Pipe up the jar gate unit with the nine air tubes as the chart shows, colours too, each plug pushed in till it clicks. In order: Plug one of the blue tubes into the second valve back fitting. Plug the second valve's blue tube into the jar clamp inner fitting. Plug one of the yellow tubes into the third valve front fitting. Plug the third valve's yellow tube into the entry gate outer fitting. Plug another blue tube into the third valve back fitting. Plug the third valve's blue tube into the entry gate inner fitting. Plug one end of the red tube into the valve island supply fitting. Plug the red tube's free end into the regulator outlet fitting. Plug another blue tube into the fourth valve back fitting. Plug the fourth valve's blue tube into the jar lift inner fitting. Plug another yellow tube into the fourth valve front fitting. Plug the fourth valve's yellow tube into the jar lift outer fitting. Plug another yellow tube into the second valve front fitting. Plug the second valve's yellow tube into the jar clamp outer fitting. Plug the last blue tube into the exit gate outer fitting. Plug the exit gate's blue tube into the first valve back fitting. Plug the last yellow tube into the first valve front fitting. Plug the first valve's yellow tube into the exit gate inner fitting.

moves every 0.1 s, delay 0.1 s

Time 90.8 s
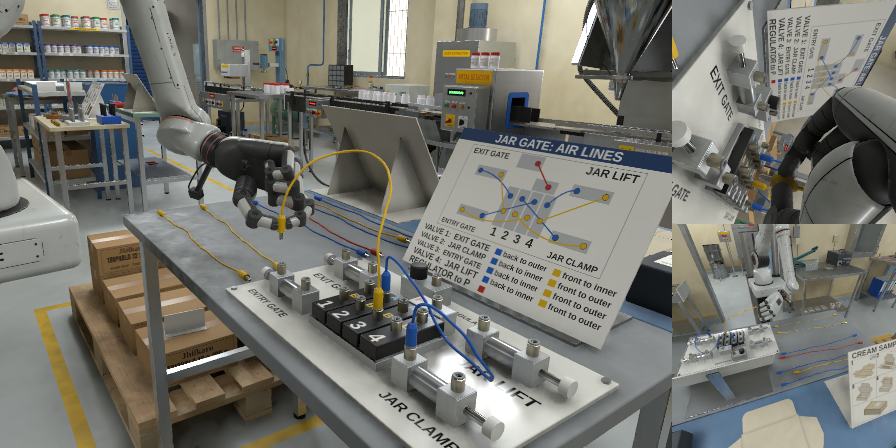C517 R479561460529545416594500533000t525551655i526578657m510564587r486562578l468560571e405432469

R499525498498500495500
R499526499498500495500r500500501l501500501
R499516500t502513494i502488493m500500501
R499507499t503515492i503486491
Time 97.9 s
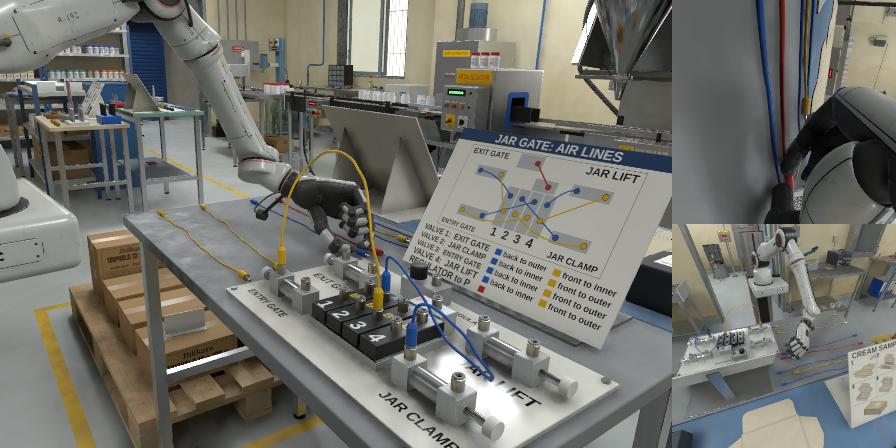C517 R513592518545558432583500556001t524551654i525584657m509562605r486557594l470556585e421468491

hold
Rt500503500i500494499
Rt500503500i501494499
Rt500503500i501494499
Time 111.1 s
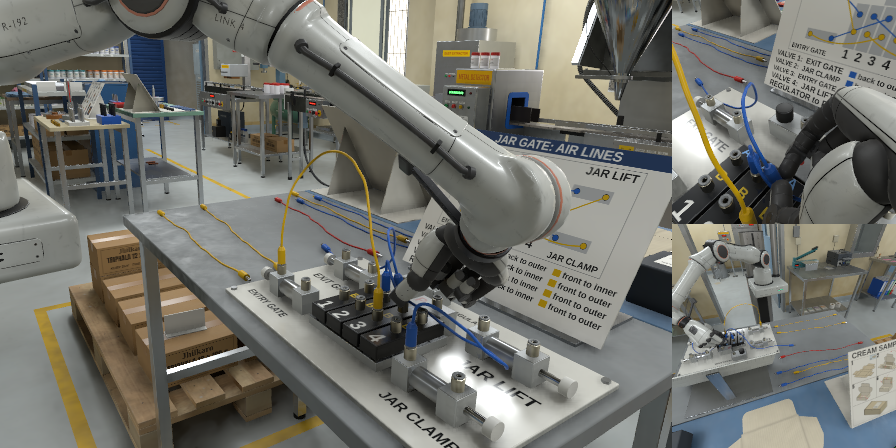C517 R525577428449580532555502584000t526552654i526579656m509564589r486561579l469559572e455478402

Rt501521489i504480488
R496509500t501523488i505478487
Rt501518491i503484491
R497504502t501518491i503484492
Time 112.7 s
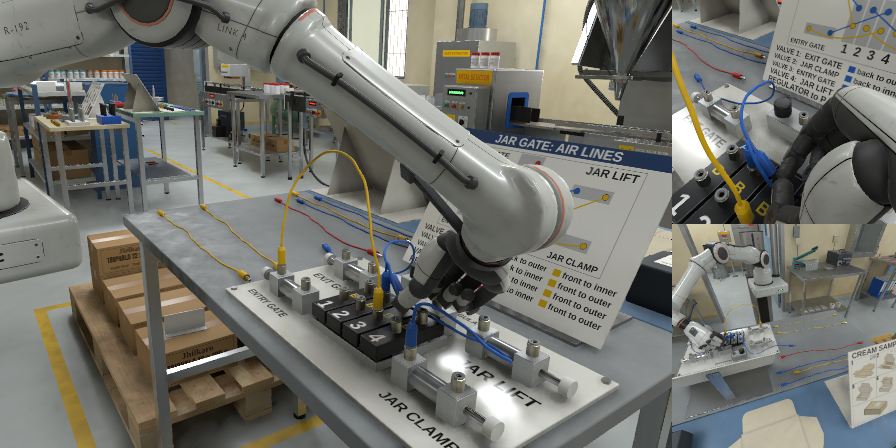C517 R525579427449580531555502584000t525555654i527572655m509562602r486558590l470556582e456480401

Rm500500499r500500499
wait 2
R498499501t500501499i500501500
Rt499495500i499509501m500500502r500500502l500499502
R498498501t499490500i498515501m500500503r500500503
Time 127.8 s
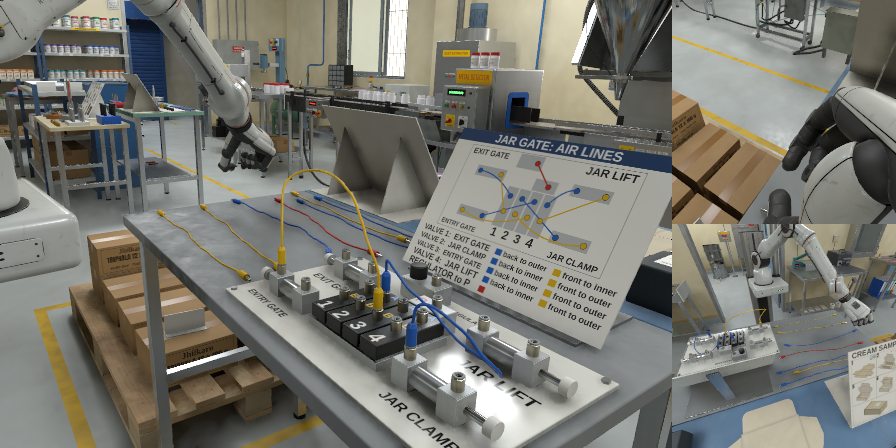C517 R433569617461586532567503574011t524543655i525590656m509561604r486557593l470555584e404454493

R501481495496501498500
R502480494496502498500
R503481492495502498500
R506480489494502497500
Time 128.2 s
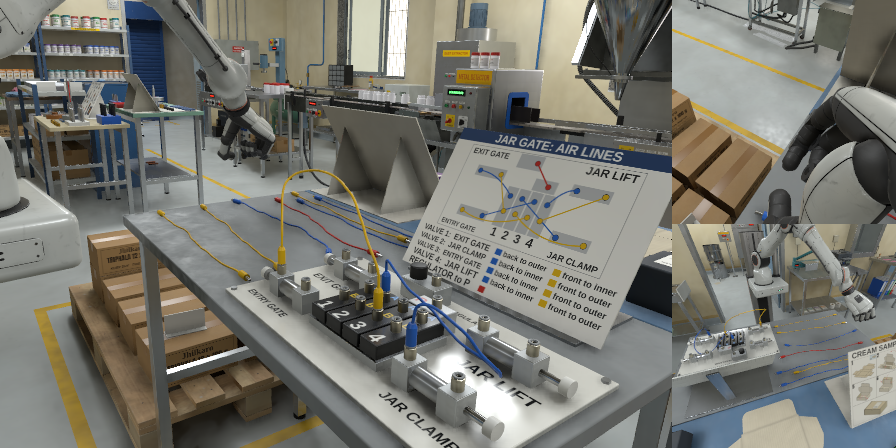C517 R434562615464589528570505572011t524543655i525590656m509561605r486557594l470555584e401449490

R509478486494502496500
R513479479492503496500
R518481472489504495500
R525485463487505493500
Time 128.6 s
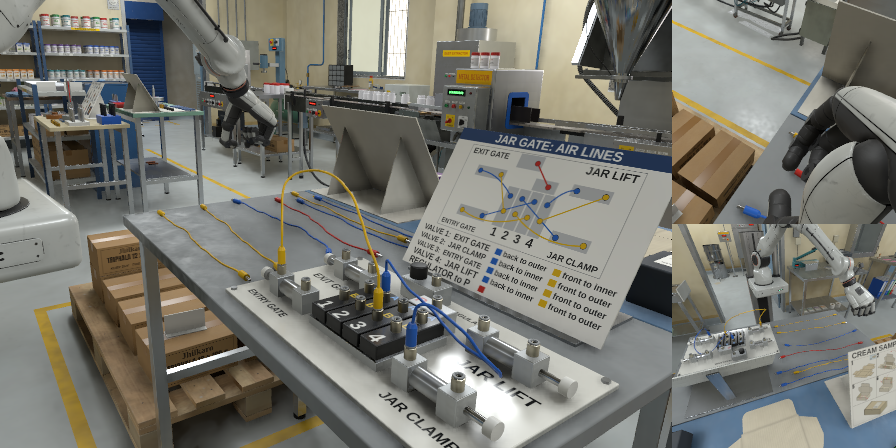C517 R437553609469593521573508568011t524543655i525590656m509561605r486557594l470555584e399443486

R528491458485506492500
R529496456484507492500
R528498457483507492500
R528498457482506491500
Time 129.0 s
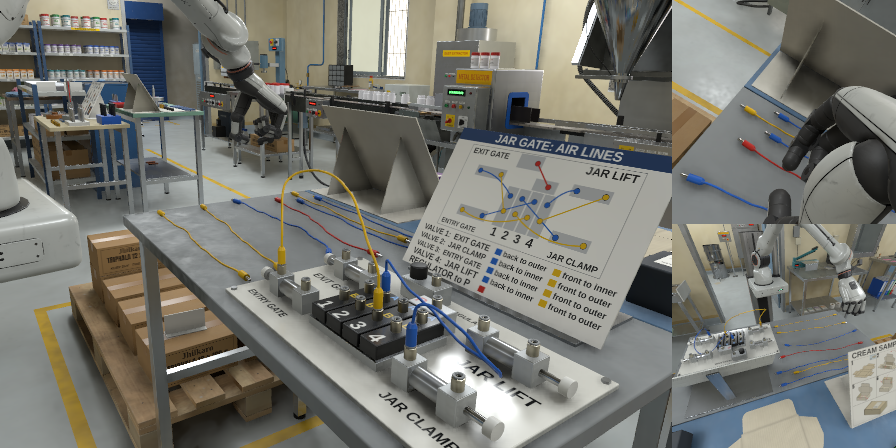C517 R449549591480598505580513559011t524543655i525590656m509561605r486557594l470555584e399437480

R528499457482506491500
R527499458482507491500
R527499457482507491500
R527500458482507491500
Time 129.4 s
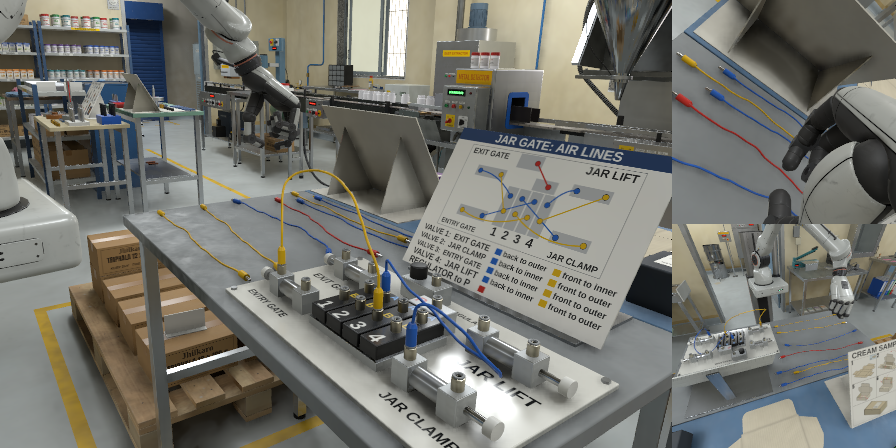C517 R462549572492598482587516546011t524543655i525590656m509561605r486557594l470555584e399436479

R527501457482507492500
R527501457482506492500
R528501456482507491500
R528505455482507491500
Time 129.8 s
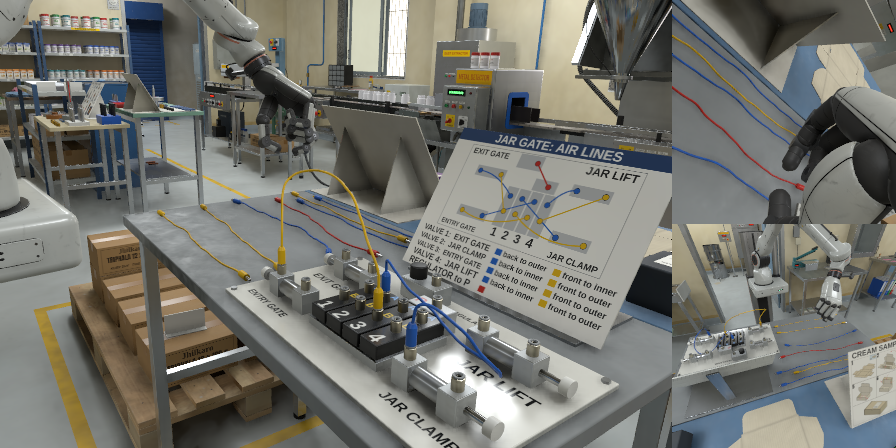C517 R474548553500591459593515533011t524543655i525590656m509561605r486557594l470555584e401438480

R528512456483507492500
R527521458483506492500
R526530460483506493500
R521539466485506493500
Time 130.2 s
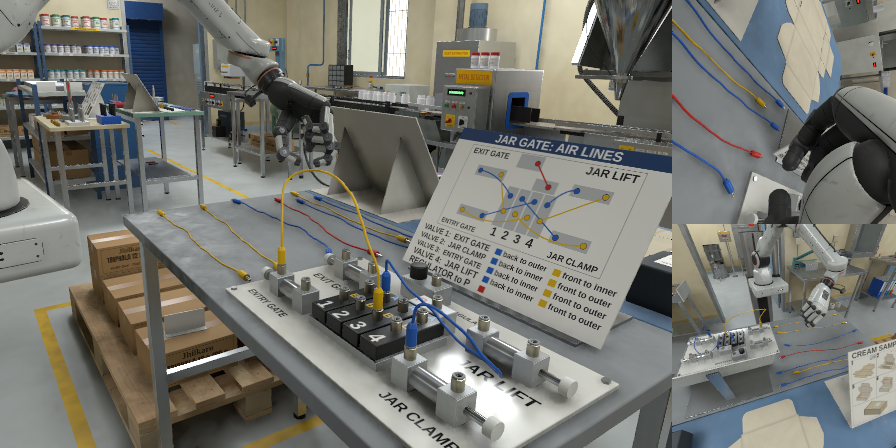C517 R487552533505579439598509520011t524543655i525590656m509561605r486557594l470555584e407444484

R518546470486506493500
R515550474487505494500
R512551477489504495500
R509543481492502496500
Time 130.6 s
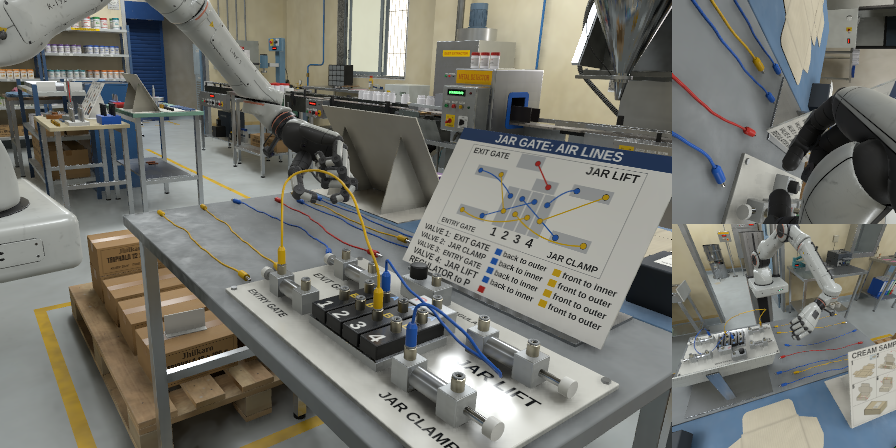C517 R496569520505565424599503510011t524543655i525590656m509561605r486557594l470555584e415461492

R507532486495501498500
R503518491497501499500
R500506496
hold
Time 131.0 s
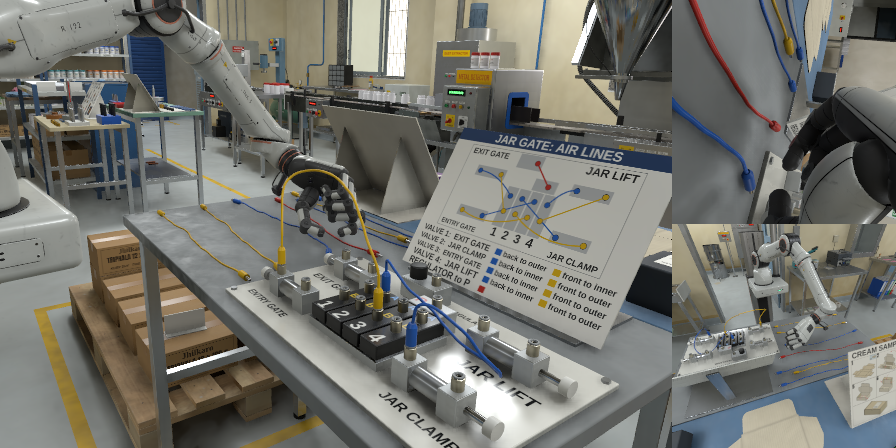C517 R499583514505557418600500506011t524543655i525590656m509561605r486557594l470555584e419474495

hold
hold
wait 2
R500500499
hold
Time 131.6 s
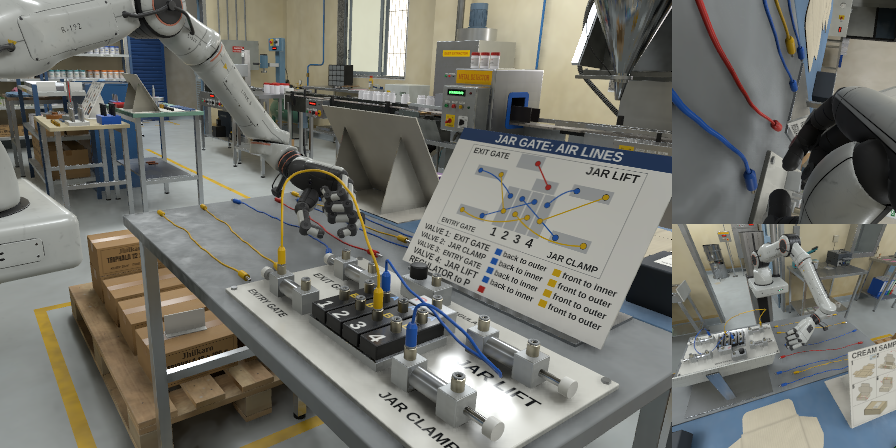C517 R499583514505557418600500506011t524543655i525590656m509561605r486557594l470555584e419475495

hold
hold
R498507494
R497514490
R498516490
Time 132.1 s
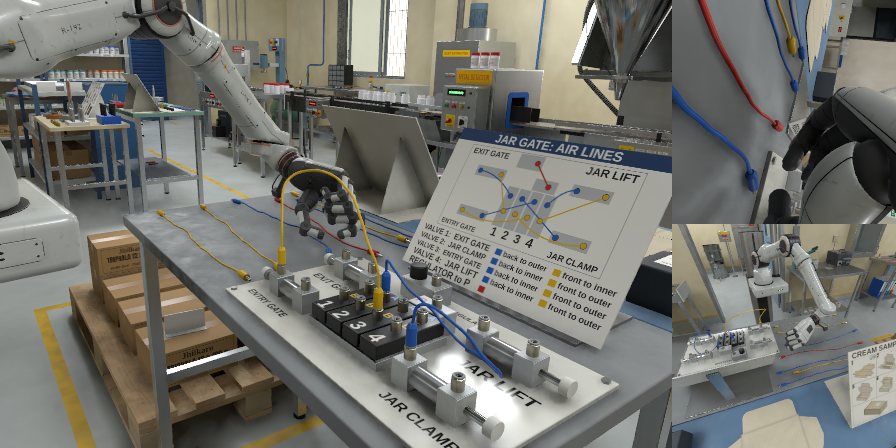C517 R498585513505557418600500506011t524543655i525590656m509561605r486557594l470555584e419475496

R499513495
R500510498
R500508499
R500505499
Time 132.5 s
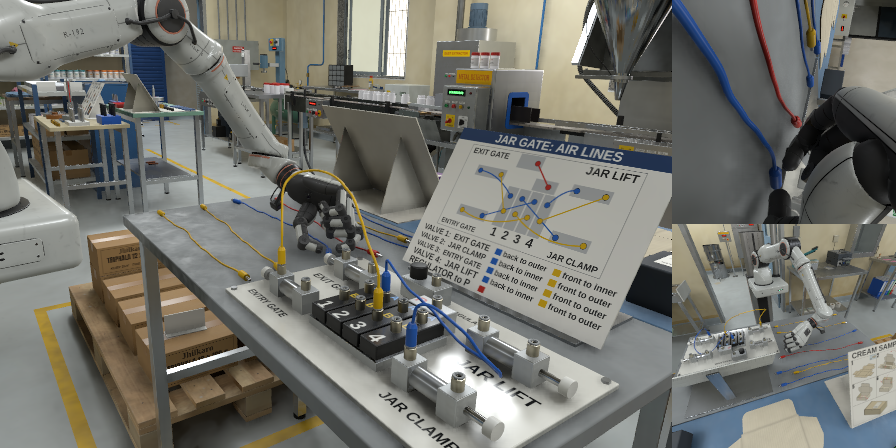C517 R498591511505557418600500506011t524543655i525590656m509561605r486557594l470555584e420478496

R499503499
hold
hold
Rt501505500i500495500
hold
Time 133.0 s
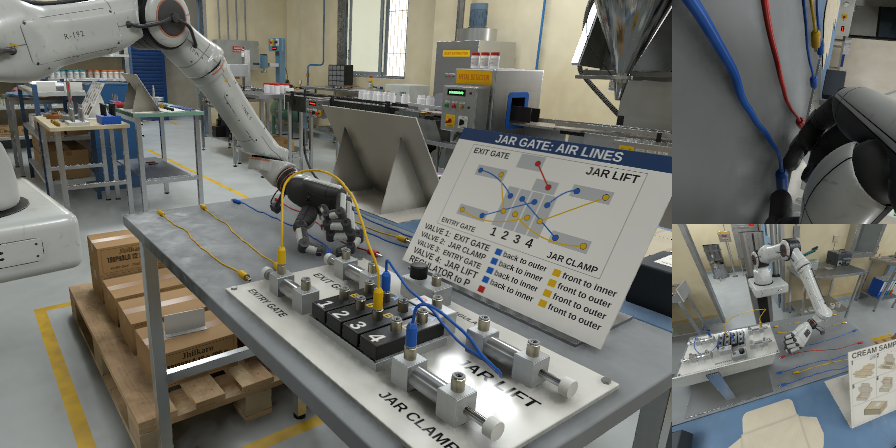C517 R498592511505557418600500506011t523543654i525590656m509561605r486557594l470555584e420479496

hold
R499501498t501502500i501494499
Rt501502500
Ri501495500
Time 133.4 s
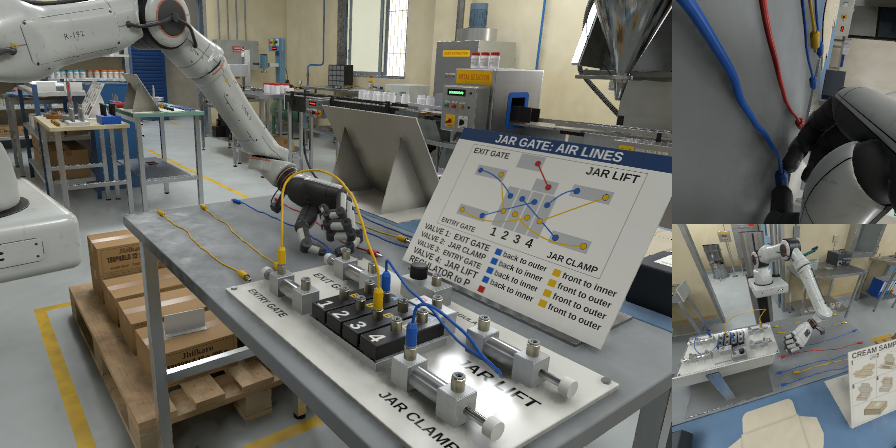C517 R498592511506557418600500507005t524548654i525587657m509561605r486557594l470555584e420479496

Rt501503500i501495500
Ri500495500
Rt500503500i500494499
Rt500503500i501494499
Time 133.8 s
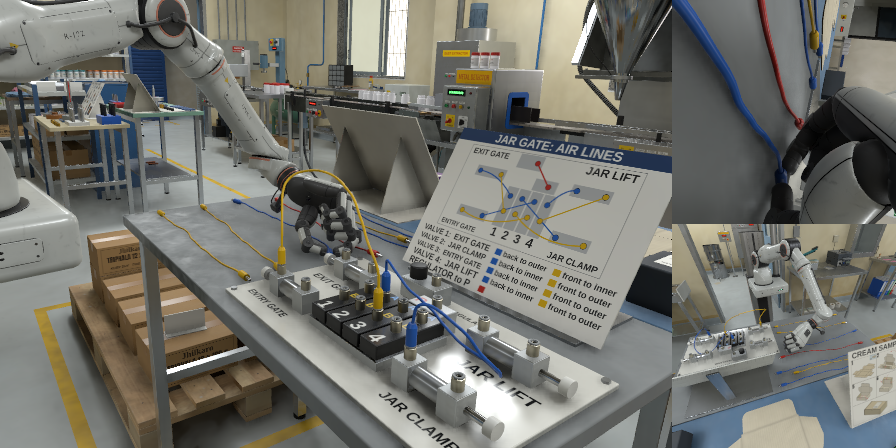C517 R498592511506557418600500507000t524551654i525582657m509561605r486557594l470555584e420479496

Rt501503498i501495497m500501500r500500499
Rt502511494i503487493m500501497r500500496l500501497
Rt503519490i504480488m500500495l501501496
Rt503520489i504479487r500500496
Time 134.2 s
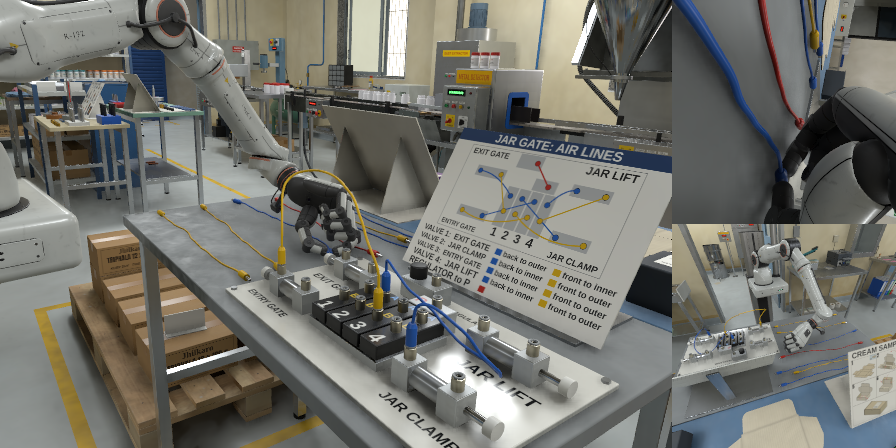C517 R498592511506557418600500506000t524552654i526581656m509562604r486557592l470556584e420479496

R499499498t503521489i504478487m500500495r500500496l501501496
R499495498m500500496r500500496
R499484497500500501500t503520490i504480488m500500496r500501496l501501497
R500470496502499502500t502516492i503484491m500500496r500501496l500501497
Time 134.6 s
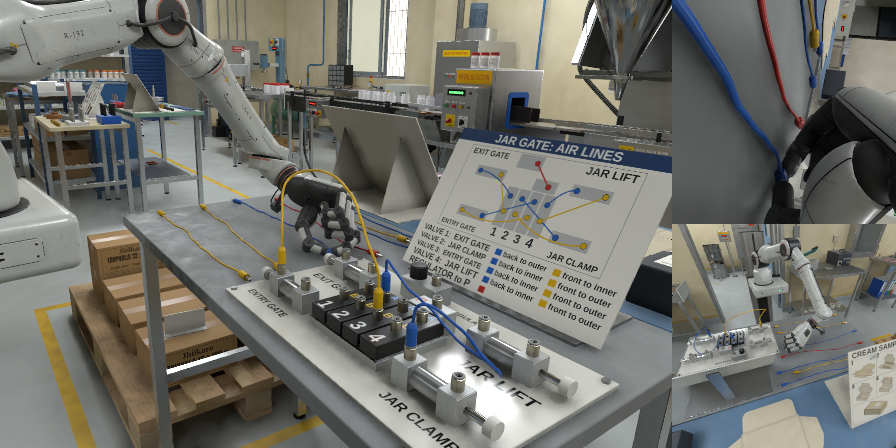C517 R498592511505557418600500506000t524552654i526580657m509562597r486557587l470557578e420478496

R502459495506497503500t502512494i503488493m500500496r499501496l500501497
R502453494509496505500t502510495i502489494m500500496r499501496l500501497
R502451492511495507500t502513493i503486492m500501496r499501497l500501497
R505452488513494508500t502516492i503484491r500502498
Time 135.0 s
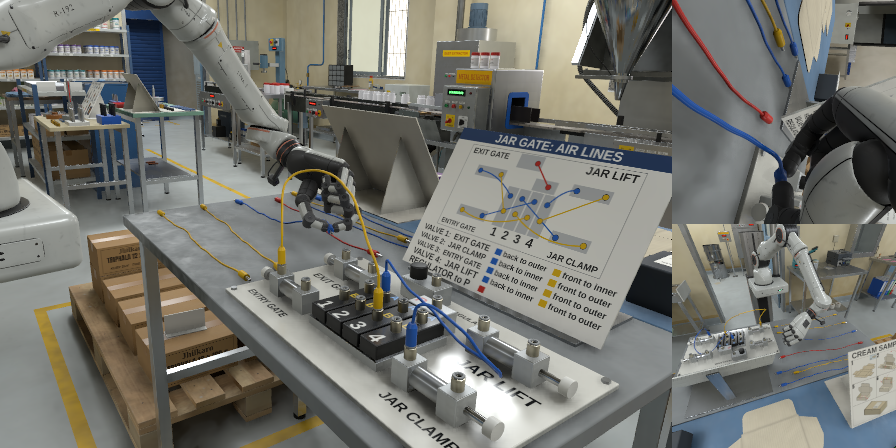C517 R499576509506564423599504511000t524552654i526580657m509562592r486558582l469558574e418460489

R507454483514494508500t503519490i504481489m500502498r500502498
R510459476514494509500t503521489i504479488r500502499l500500499
R513467470515493509500t504522488i504478487
R515477465515493509500
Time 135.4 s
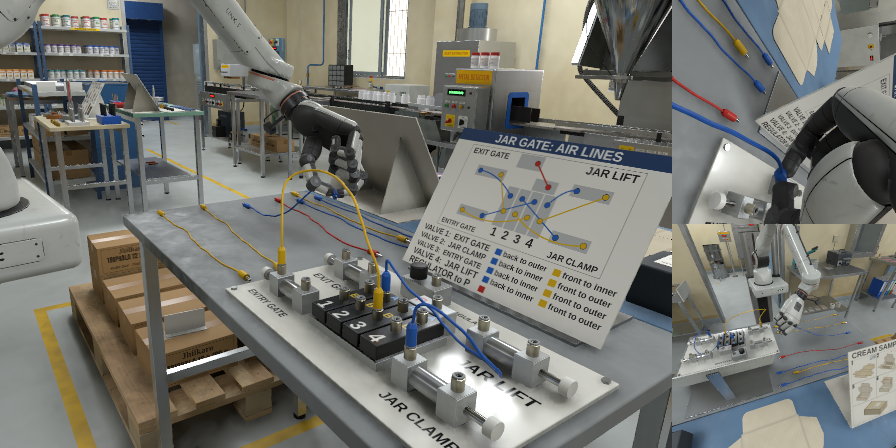C517 R502556502504580440596513525000t524552654i526580657m509564589r486560580l469559572e412433465

R516485463515493509500
R516491464514494509500
R515494466514494508500
R513497470512495507500
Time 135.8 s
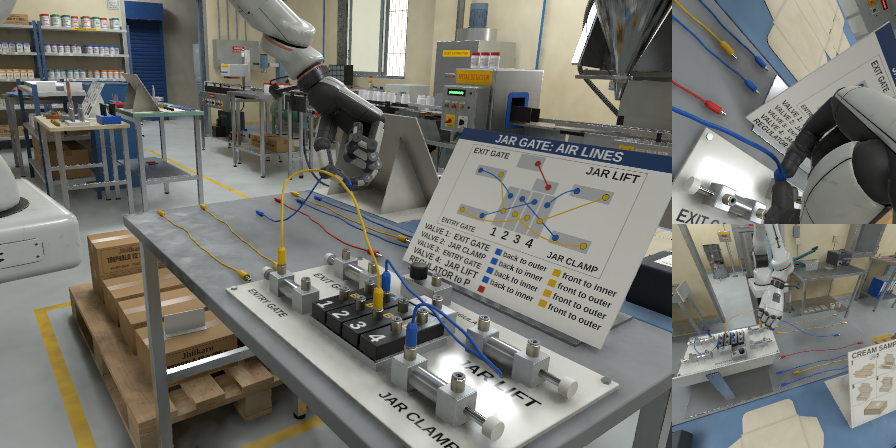C517 R507551489499590456591518537000t524552654i526580657m509564589r486561579l469559572e410426452

R511497474510496506500
R509498478509496505500
R508499481508496504500
R508499482507497504500
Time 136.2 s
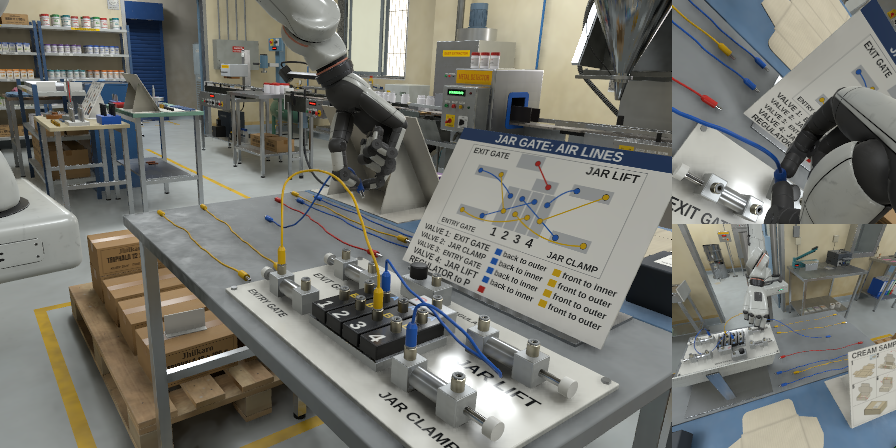C517 R511551479494595471586520547000t524552654i526580657m509564589r486561579l469559572e411424442

R507499483507497504500
R507499482507497504500
R507499481508497504500
R508498480508496505500
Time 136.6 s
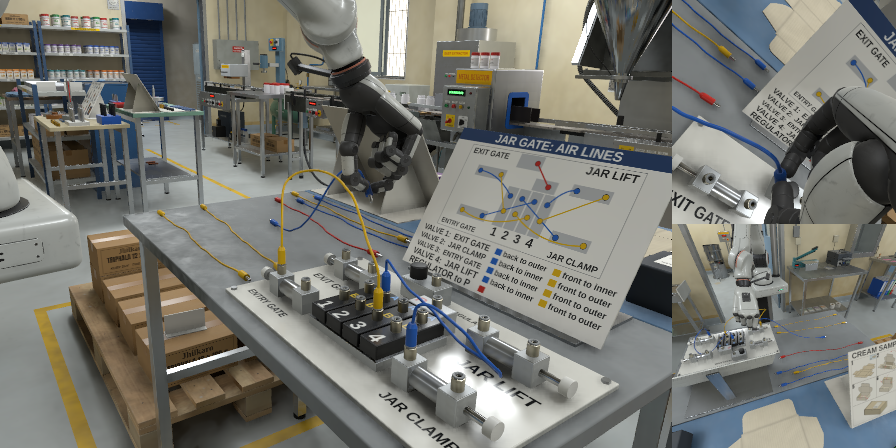C517 R514551472490597480582520553000t525552654i526580657m509564589r486561579l469559572e414424437

R509498478509496505500
R510499474511495506500
R512499470512494507500
R515498465513493508500
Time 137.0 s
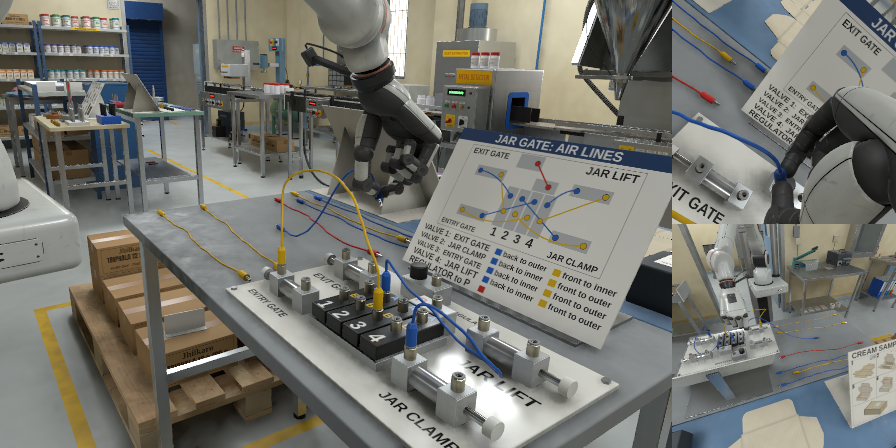C517 R518550463483598493577518561000t525552654i526580657m509564589r486561579l469559572e420427431

R516499462514493509500
R517499459515493509500
R517500458515493509500
R517504457514493509500
